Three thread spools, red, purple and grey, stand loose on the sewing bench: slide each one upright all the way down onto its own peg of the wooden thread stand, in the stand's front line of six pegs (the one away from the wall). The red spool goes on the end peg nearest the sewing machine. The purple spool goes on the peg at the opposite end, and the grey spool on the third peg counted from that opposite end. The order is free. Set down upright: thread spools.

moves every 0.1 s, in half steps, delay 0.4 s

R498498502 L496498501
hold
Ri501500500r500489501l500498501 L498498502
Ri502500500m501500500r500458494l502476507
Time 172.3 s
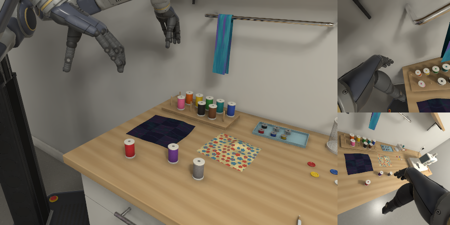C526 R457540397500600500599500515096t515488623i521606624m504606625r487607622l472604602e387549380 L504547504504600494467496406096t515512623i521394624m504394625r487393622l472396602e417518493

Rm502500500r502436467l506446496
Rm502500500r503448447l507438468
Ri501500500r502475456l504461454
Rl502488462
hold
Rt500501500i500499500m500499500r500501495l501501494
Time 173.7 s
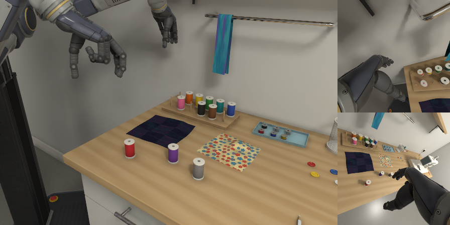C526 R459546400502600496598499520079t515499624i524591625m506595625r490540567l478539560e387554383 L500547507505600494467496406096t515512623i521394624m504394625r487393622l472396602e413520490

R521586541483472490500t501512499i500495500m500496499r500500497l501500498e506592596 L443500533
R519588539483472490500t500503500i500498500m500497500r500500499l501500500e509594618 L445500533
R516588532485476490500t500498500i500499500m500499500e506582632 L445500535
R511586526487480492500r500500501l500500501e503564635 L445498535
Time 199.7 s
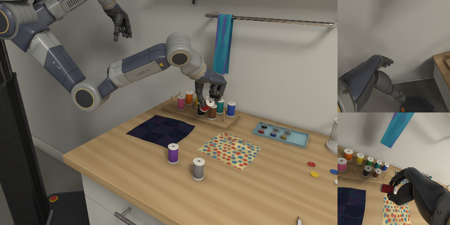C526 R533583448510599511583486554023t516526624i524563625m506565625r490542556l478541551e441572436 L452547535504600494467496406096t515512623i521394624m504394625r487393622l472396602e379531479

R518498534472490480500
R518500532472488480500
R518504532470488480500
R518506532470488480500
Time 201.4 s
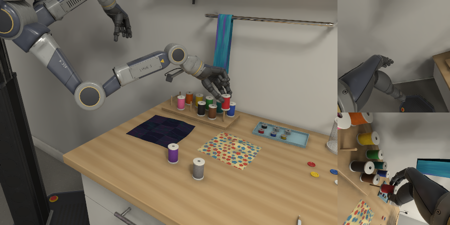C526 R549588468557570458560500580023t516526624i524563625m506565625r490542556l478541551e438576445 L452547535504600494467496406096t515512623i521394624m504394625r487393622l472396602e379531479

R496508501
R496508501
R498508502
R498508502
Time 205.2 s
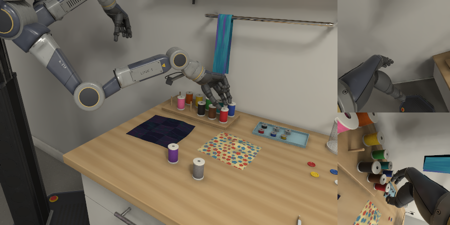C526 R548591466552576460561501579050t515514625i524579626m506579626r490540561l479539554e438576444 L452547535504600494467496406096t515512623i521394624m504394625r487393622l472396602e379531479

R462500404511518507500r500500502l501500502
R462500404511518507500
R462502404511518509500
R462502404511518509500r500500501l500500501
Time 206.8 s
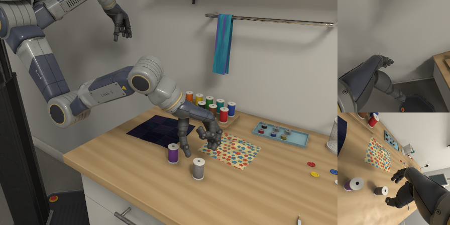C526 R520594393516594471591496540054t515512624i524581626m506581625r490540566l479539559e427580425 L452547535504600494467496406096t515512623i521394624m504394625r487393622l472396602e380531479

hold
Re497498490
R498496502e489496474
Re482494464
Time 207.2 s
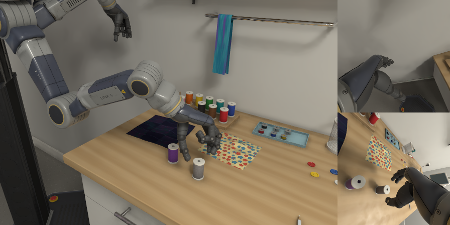C526 R520595393516594471592496540054t515512624i524581626m506581625r490540566l479539559e427580425 L452547535504600494467496406096t515512623i521394624m504394625r487393622l472396602e380531479

Re483492462
Re483490462
Re483488462
Re483486462
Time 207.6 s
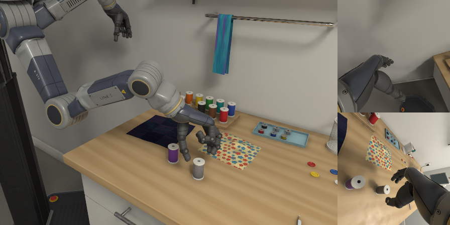C526 R520595393516594471592497540054t515512624i524581626m506581625r490540566l479539559e425580422 L452547535504600494467496406096t515512623i521394624m504394625r487393622l472396602e380531479

Re483482462
Re485480462
Rt500502500i499498500m500499500e485478462
R498508502t500505500i499495500m500495500
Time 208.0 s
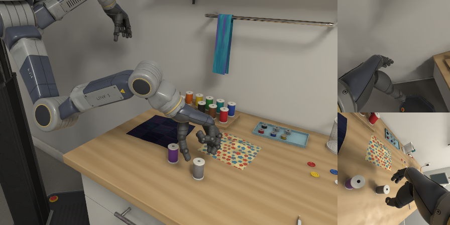C526 R520595393516594471592497540054t515512624i524581626m506581625r490540566l479539559e421578414 L452547535504600494467496406096t515512623i521394624m504394625r487393622l472396602e380531479

R498520502e493500493
R498530504t500505500i500495500m500495500
R498530502t500504500i500495500m500495500
R498524502t500504500i500494500m500495500
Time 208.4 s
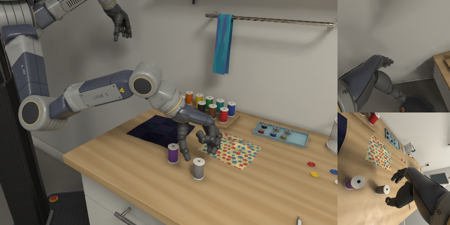C526 R520595393516594471592497540053t515513625i524581626m506581625r490540566l479539559e417574406 L452547535504600494467496406096t515512623i521394624m504394625r487393622l472396602e380531479

R498514502500500500500t500504500i500494500m501496500
R498506502t500504500i500494500m501496500
Rt500504500i500494500m500496500
Rt499505500i500494500m500495500
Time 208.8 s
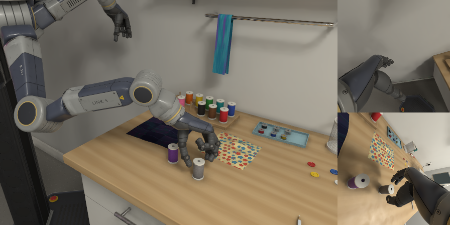C526 R520601393516594471592497540041t515518625i523574626m506575625r490540566l479539559e416575406 L452547535504600494467496406096t515512623i521394624m504394625r487393622l472396602e380531479

Rt499505500i500494500m500495500
Rt500501500i500499500m500495501
Rm500495500
Rm500495500
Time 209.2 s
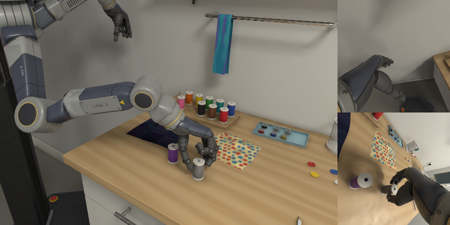C526 R520604393516594471592497540031t516523625i523567626m507570625r490540566l479539559e415576406 L452547535504600494467496406096t515512623i521394624m504394625r487393622l472396602e380531479

Rt500508499i500495499m500499499r500500499
Rt500514497i499492498m500497498r500500497l500501498
Rt500514497l501500497
R498484502t501513497m500495498r500500497l501500497
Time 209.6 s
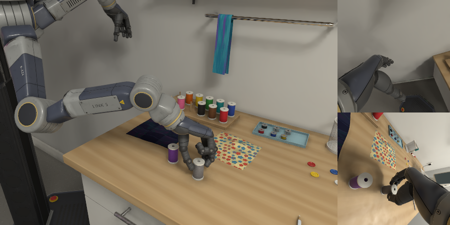C526 R520604393516594471592497540026t515524625i524565626m506564626r490540566l479539559e415576406 L452547535504600494467496406096t515512623i521394624m504394625r487393622l472396602e380531479

R498466502500498500500i499492498r500500497l501501497
R497440508500496500500t502513497l501500498
R498420516500492500500m499495498r500500497l500500498
R499416540502488500500r500500497l500500498
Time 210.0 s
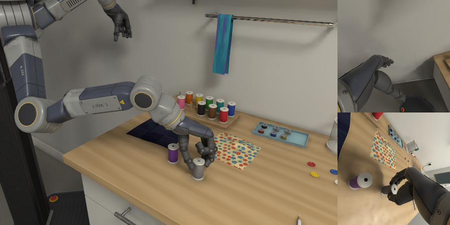C526 R520604393516594471592497540023t514526625i524564626m507564625r490541564l479539558e415576406 L452547535504600494467496406096t515512623i521394624m504394625r487393622l472396602e380531479

R500430568502484500500t503514497l500500498
R500454593500484502500i499491498m500495498r499501497l500501498e522486503
R501476603500484502500e519494508
R501490607500484500500i498490497l500501499
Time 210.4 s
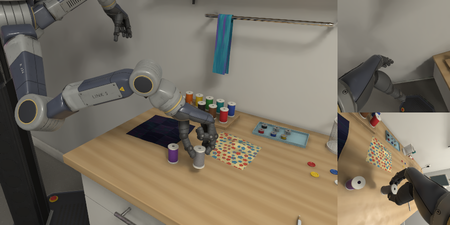C526 R520592394517594472590497543023t514526625i524563626m507564625r491540561l479539555e418572404 L452547535504600494467496406096t515512623i521394624m504394625r487393622l472396602e380531479

R499498607502486500500t502515496r500501499l500501499
R499498607502486500500m500495498
R501498607502484500500r500501499l500501499
R501498607500484500500r500501499
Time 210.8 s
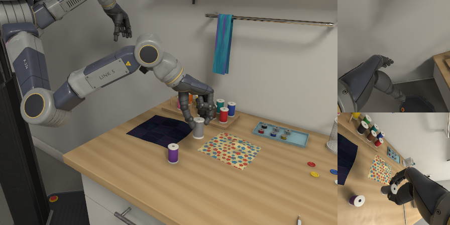C526 R520581412519595474585497553023t514526625i524564626m506564625r490541557l479540552e422569404 L452547535504600494467496406096t515512623i521394624m504394625r487393622l472396602e380531479

R501498607500484500500t503516496m500494498e529494524
R501498607502484500500e531490524
R501498607502484500500i499490497e535490529
R501498607500486500500e536490533
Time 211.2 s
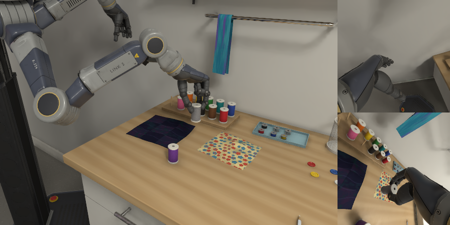C526 R521581436522595478578497563022t514526625i524563626m506563625r490542557l478541551e427571410 L452547535504600494467496406096t515512623i521394624m504394625r487393622l472396602e380531479

R501500607500486500500
R501506603502484500500
R500512597502486500500e531480526
R499520572500490500500e524474505
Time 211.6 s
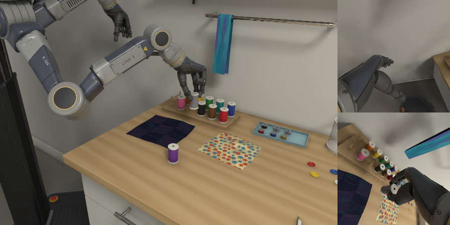C526 R521581459524595481570497572022t515526625i524563626m507563625r490542556l478542551e434569416 L452547535505600494467496406096t515512623i521394624m504394625r487393622l472396602e379531479

R499526542500494498500e510488499
R498522520
hold
hold
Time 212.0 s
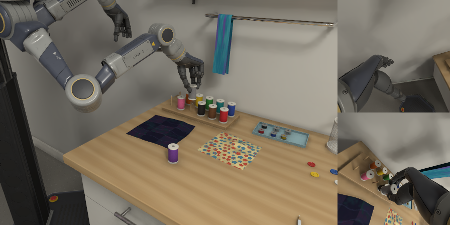C526 R522583482525595484562497579022t515526625i525563626m507563625r490542556l478542551e441566423 L452547535505600494467496406096t515512623i521394624m504394625r487393622l472396602e379531479

hold
hold
hold
Ri498489496m499495498
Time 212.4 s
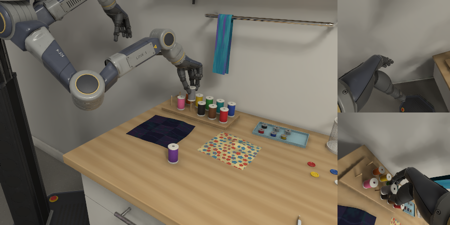C526 R522587488526595485560497580022t515526625i525563626m507563625r490542556l478542551e443565423 L452547535504600494467496406096t515512623i521394624m504394625r487393622l472396602e379532479

R498500502
hold
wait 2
R498500502502500502500
R498502502505500505500
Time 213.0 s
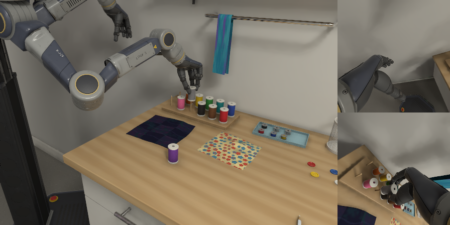C526 R522587488526595485560496580022t515526625i525563626m506563625r490542556l478542551e443565423 L452547535504600494467496406096t515512623i521394624m504394625r487393622l472396602e379532479

R498504502
R498506502
R498508502
R496508501
R496508501
